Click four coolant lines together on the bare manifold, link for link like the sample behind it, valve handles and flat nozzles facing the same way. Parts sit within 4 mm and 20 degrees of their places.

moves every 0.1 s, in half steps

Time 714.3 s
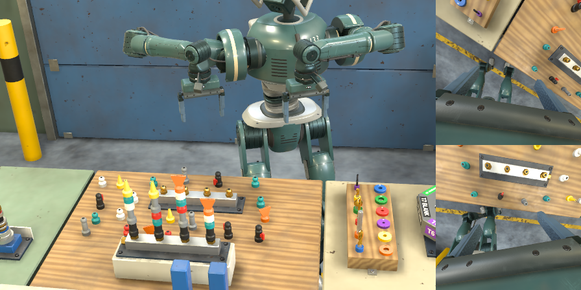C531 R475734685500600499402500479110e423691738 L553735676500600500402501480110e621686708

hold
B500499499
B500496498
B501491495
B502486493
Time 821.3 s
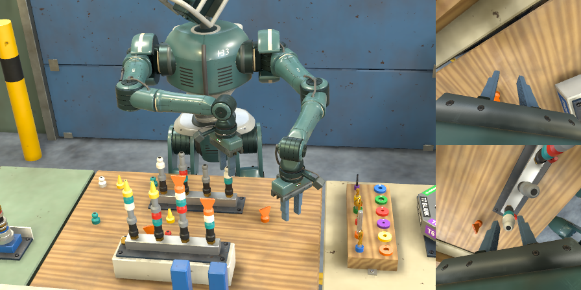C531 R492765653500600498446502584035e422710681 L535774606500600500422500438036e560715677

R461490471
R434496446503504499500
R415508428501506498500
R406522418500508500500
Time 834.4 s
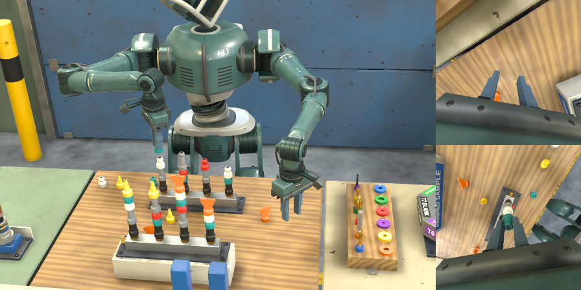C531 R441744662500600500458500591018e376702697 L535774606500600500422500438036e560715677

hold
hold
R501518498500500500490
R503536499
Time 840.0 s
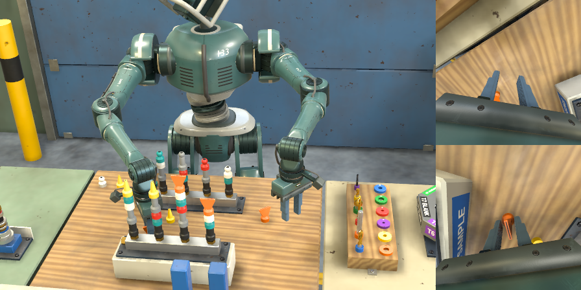C531 R433792618500600500466500594020e401726685 L535774606500600500422500438036e560715677

hold
hold
hold
R500498500
R503480502500504500500
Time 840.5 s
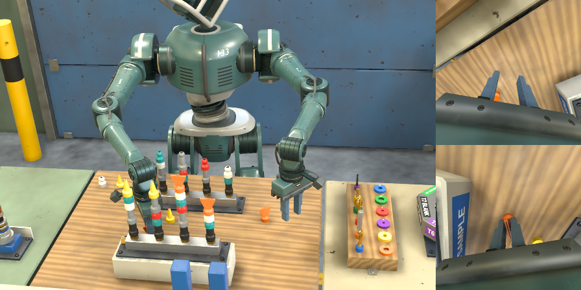C531 R433791618500600500466500594011e401726685 L535774606500600500422500438036e560715677

R507454504500508500500
R524428514500512500500
R543414525500518500500
R561414538500520500500
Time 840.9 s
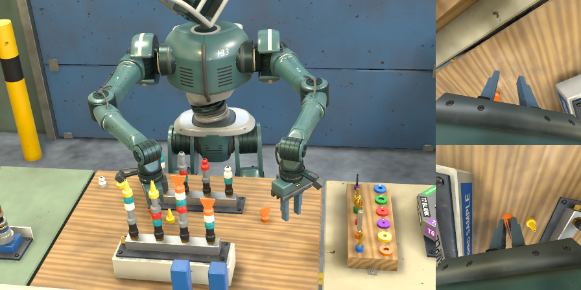C531 R439776622500600500477500597011e399720685 L535774606500600500422500438036e560715677

R570422543500520500500
R579434548500520500500
R586442552500520500500
R589450554500520500500
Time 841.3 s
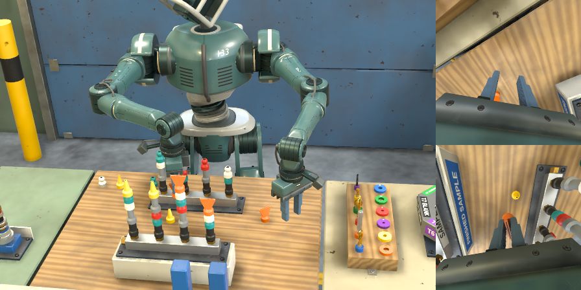C531 R456763632500600499491501600011e401713684 L535774606500600500422500438036e560715677

R591454555500520500500
R593458556502520501500e548468493
R594462557500520500500e552470493
R594466557500520500500 L500500500
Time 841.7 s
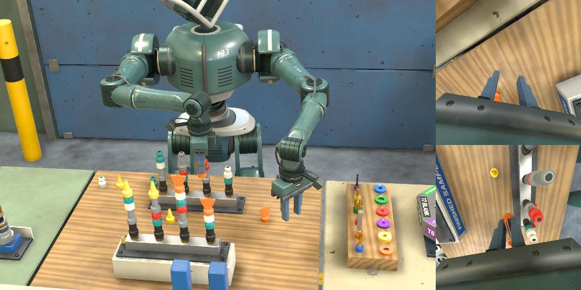C531 R476754643500600499505501600011e411707682 L535774606500600500422500438036e560715677

R594470557501520498500
R582480550501518498500
R564488537500514500500
R538492522
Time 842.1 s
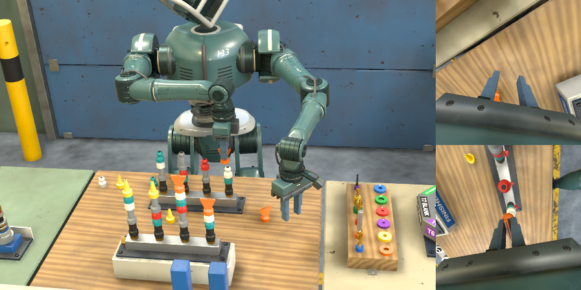C531 R492750653499600500516500599011e422704682 L535774606500600500422500438036e560715677

hold
R500500500
hold
R500502500500500500494
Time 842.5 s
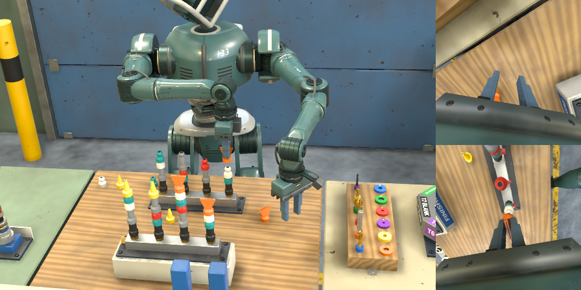C531 R492750653500600500517500599011e424704682 L535774606500600500422500438036e560715677

R500514500500500500494
R500532500500500500495
R500538500
R500534500
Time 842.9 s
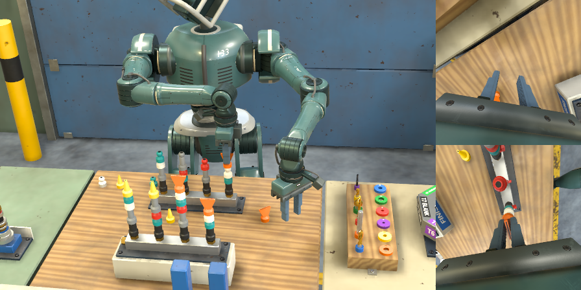C531 R492756653500600500517500599011e424706681 L535774606500600500422500438036e560715677

R500528500
R500524500
R500522500
R500522500
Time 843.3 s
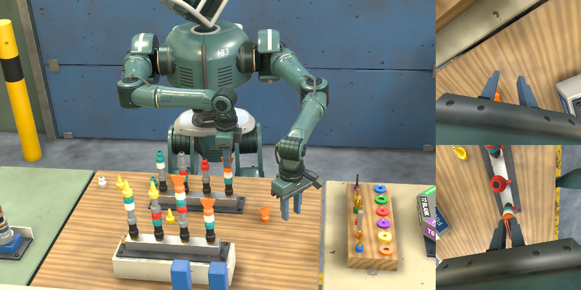C531 R492759653500600500517500599011e423708681 L535774607500600500422500438036e560715677

R498528499500500500500
R498532499
R498534499
hold
R499518497
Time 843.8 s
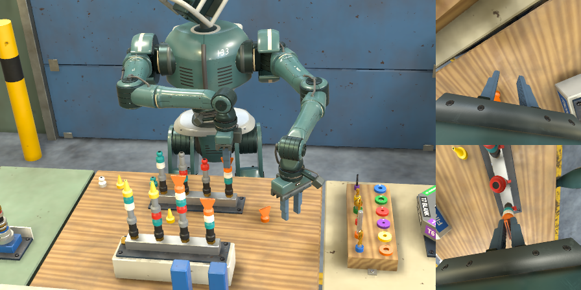C531 R492759654500600499517501599011e423708681 L535774607500600500422500438036e560715677

R499500497
R499496497
hold
hold
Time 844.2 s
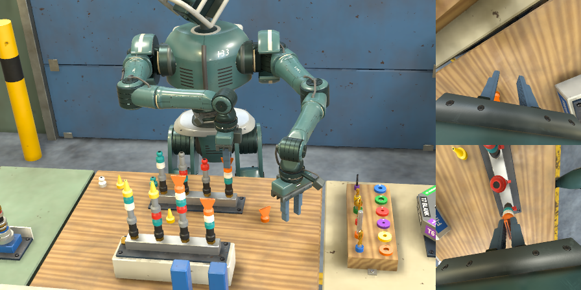C531 R492759653500600501517499599011e423708681 L535774606500600500422500438036e560715677

hold
R500500500500500500500
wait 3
R500500500500500500525
hold
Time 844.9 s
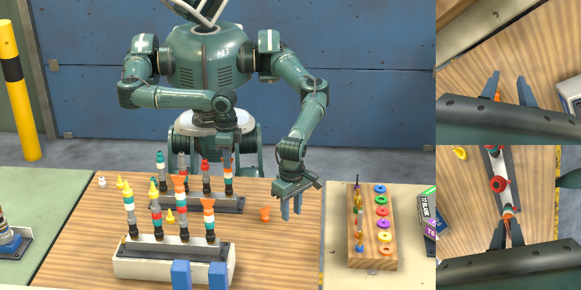C531 R492759653500600501517499599012e423708681 L535774606500600500422500438036e560715677

hold
hold
hold
hold
hold
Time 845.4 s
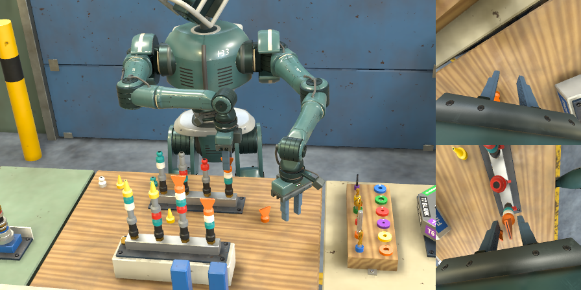C531 R492759653500600500517499599036e423708681 L535774606500600500422500438036e560715677

R500480500
R500446500
R485430514
R460442542
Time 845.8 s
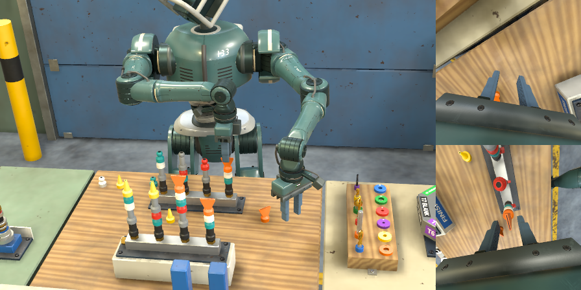C531 R492750655500600501517499599036e422704682 L535774606500600500422500438036e560715677

R429472563
R408504576
R395528578
R391540573
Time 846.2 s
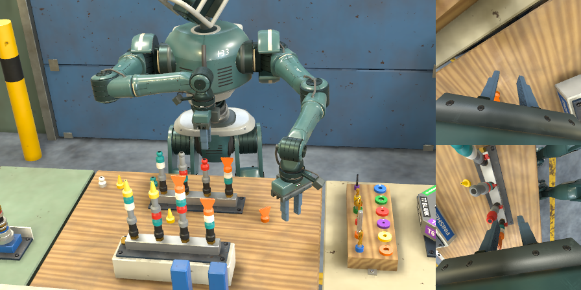C531 R474749669500600500517500599036e401704684 L535774606500600500422500438036e560715677

R389548565
R389554556
R389564549
R388572542
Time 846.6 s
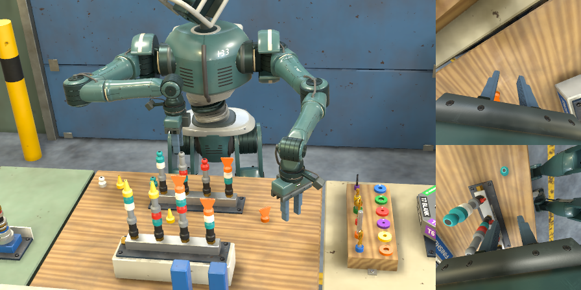C531 R451760681500600500517500599036e377711695 L535774606500600500422500438036e560715677

R396582532
R407592525
R431594516
R461584508
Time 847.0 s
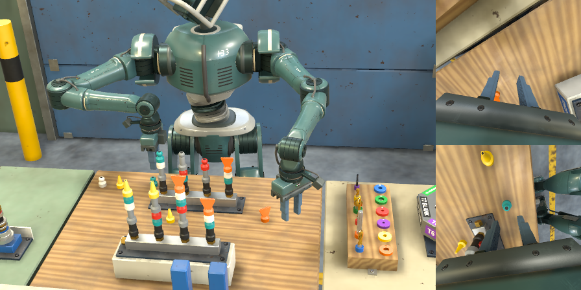C531 R432778687500600500517500599036e361720710 L535774606500600500422500438036e560715677

R482558503
R493526500
hold
hold
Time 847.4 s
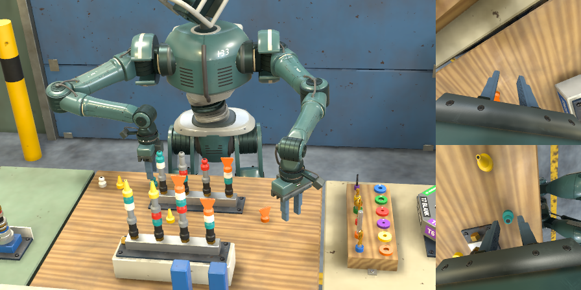C531 R429786687500600500517500599036e360723713 L535774606500600500422500438036e560715677

hold
hold
R503516499e502502497
R503532499e505510496
R503534499e501512498
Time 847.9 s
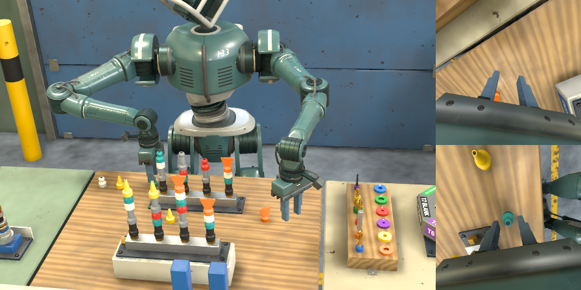C531 R430790687500600500517500599036e360724712 L535774606500600500422500438036e560715677

R500524500e503510499
R500512500e500504500
hold
hold
R500500500500500500479
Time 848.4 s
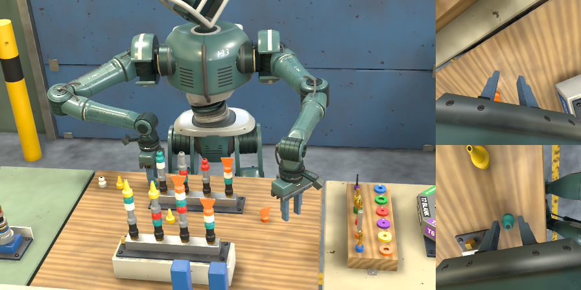C531 R430792687500600500517500599036e361725712 L535774606500600500422500438036e560715677

hold
hold
hold
hold
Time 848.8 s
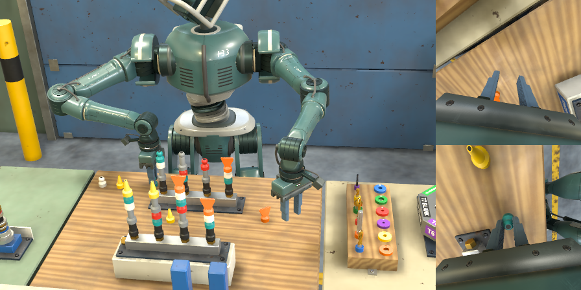C531 R430792687500600500517500599018e361725712 L535774606500600500422500438036e560715677

hold
R500496500
R500474500500496500500
R504446498500490500500
R508414493500484500500
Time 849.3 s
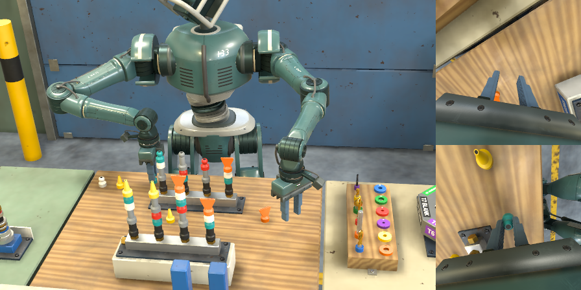C531 R430787687500600500514500599018e360723712 L535774606500600500422500438036e560715677

R515394490500480500500
R523388483500478500500
R534392478500478500500e530446464 Le502500501
R546398469500480500500e545444454
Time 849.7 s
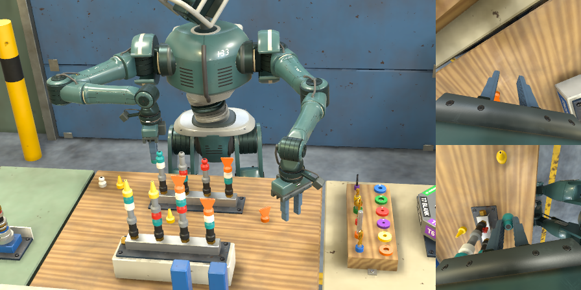C531 R435764683500600500498500600018e364713707 L535774606500600500422500438036e560715677

R557406461500480500500
R568418454502478501500
R577430447500478500500
R584448442500478500500
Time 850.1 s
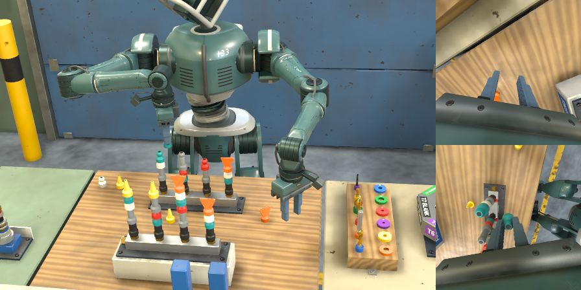C531 R448747674500600500483500599018e378704695 L535774606500600500422500438036e560715677

R591462439500478500500
R597480436498478499500
R594496437498480499500
R576512449498484499500
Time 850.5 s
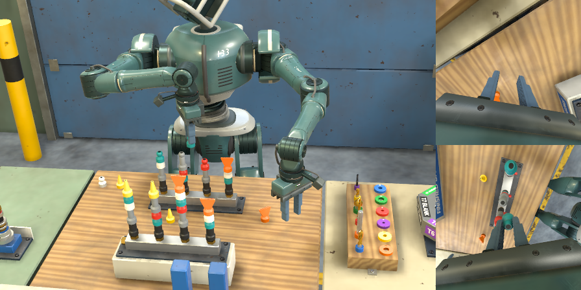C531 R468741661500600501468499595018e399701686 L535774606500600500422500438036e560715677

R553522464498488499500
R525520480498492499500
R508510493
hold
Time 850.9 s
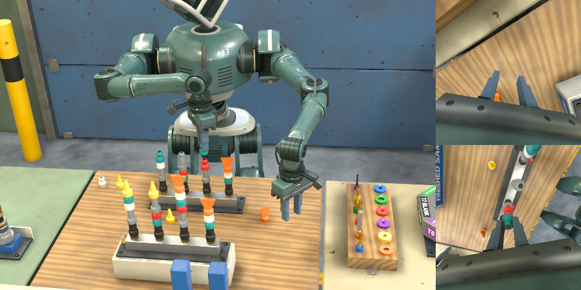C531 R475744656500600500462500592018e406702683 L535774606500600500422500438036e560715677

hold
R498518499500500500490
R498534499
R499538502
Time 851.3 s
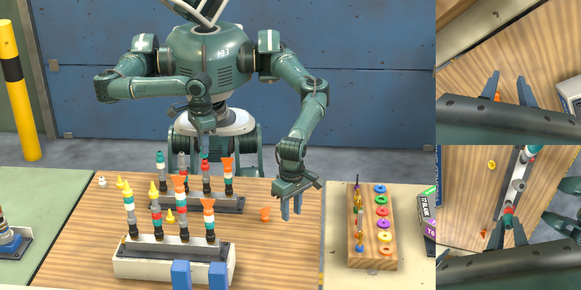C531 R475748656500600500462500592018e406704683 L535774606500600500422500438036e560715677

R500534500
R500528500
R500524500
R500520500
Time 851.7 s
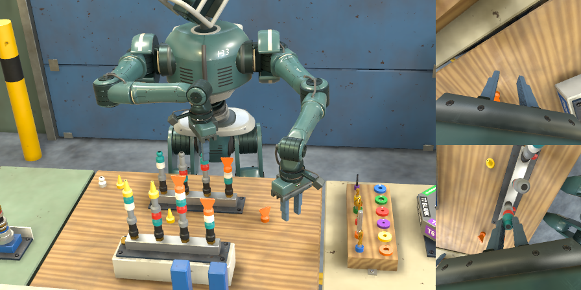C531 R475753656500600500462500592017e406706683 L535774606500600500422500438036e560715677

R500526500
R500532500
R498536499
R497536501
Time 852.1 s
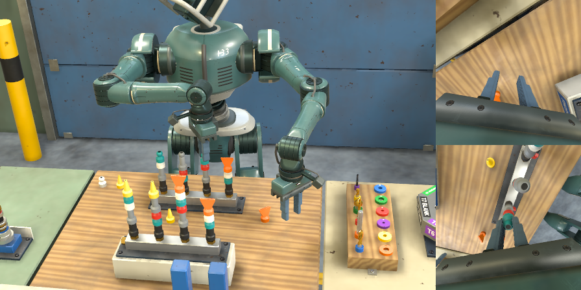C531 R475753656501600499462501592017e405707683 L535774607500600500422500438036e560715677

R497534501
R498518499
R498500499
R498498499
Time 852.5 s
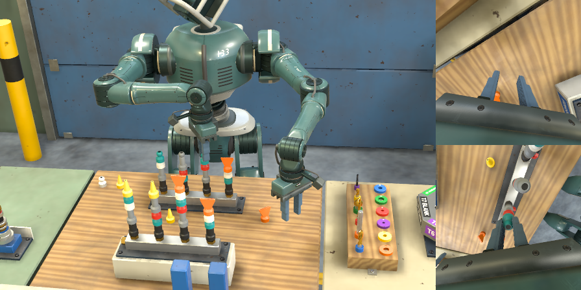C531 R475753656500600500461500592017e406707683 L535775606500600500422500438036e560715677

R497496501
hold
hold
R500500500500500500500
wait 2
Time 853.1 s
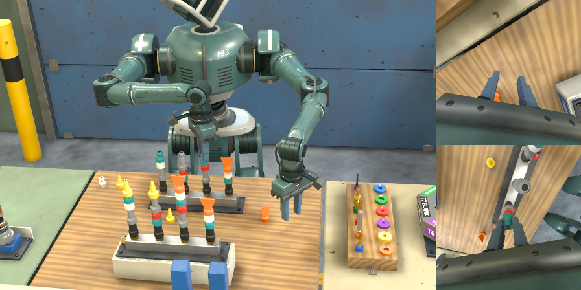C531 R475753656501600500461501592017e405707683 L535774606500600500422500438036e560715677

hold
R500500500500500500519
hold
hold
hold
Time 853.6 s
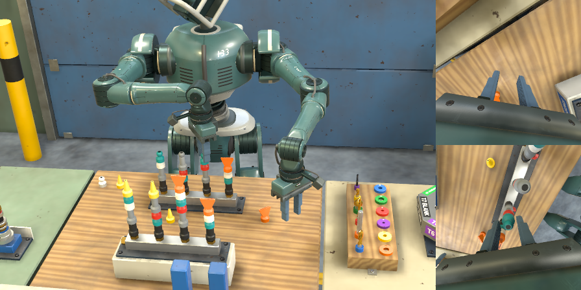C531 R475753656501600500461501592036e405707683 L535774606500600500422500438036e560715677

R500498500
R499476502502502501500
R496448502
R469436514
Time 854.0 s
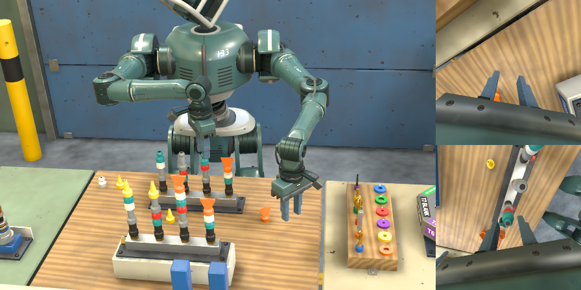C531 R475748657500600500462500593036e406704683 L535774606500600500422500438036e560715677

R428440528
R396464540e400476537
R385490547e388480551
R383512550e387496560
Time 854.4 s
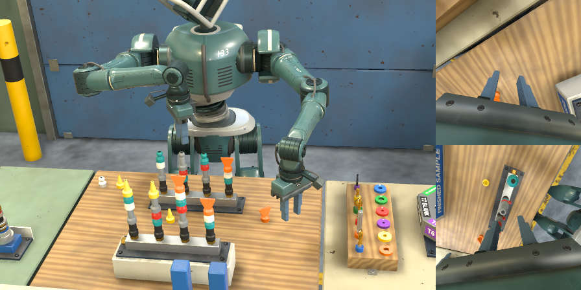C531 R456740664500600500462501593036e388699690 L535774606500600500422500438036e560715677

R383524550
R384536549
R387544548
R391552546
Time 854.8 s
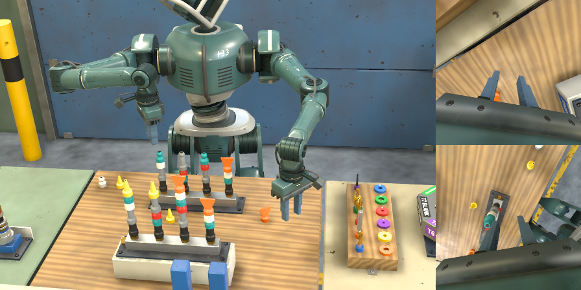C531 R432746674501600500462501593036e365704706 L535774606500600500422500438036e560715677

R396560544
R402572543
R410582540
R423594534
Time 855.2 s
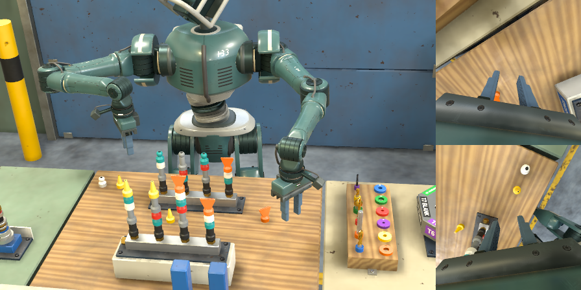C531 R412761683500600500462500593036e351712727 L535774606500600500422500438036e560715677

R437602526
R460596518
R478580510
R491548504500500500500
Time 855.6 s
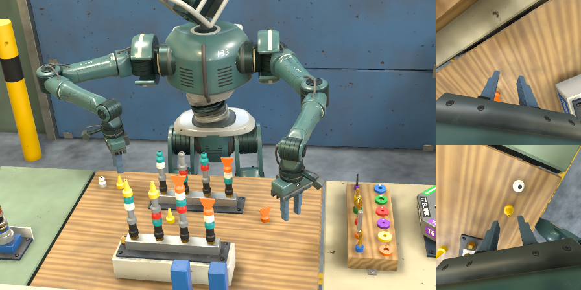C531 R402781687500600500462500593036e347718737 L535774606500600500422500438036e560715677

R497518501
hold
hold
hold
hold
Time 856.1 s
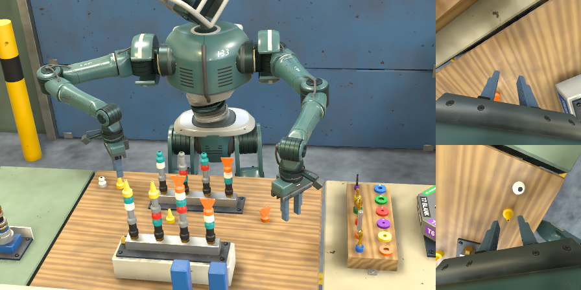C531 R402783687500600500462500593036e347719738 L535774606500600500422500438036e560715677

R501526498
R500550500
R499548502
R500530500
